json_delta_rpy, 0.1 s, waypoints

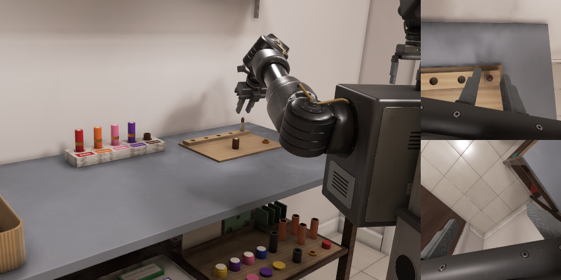R 572 -313 262, 0 0 -100, 0 100 0, 110. L 795 204 106, 48 13 -87, 27 -96 0, 32. Base. Camera -761 623 460, 94 -18 -29, -17 -98 5

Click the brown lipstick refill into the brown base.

{"right": {"position": {"x": -0.2, "y": 1.1, "z": 0.4}}, "left": {"position": {"x": 1.3, "y": -0.7, "z": -5.0}, "rotation": {"roll": -0.1, "pitch": -0.1, "yaw": 0.0}}}
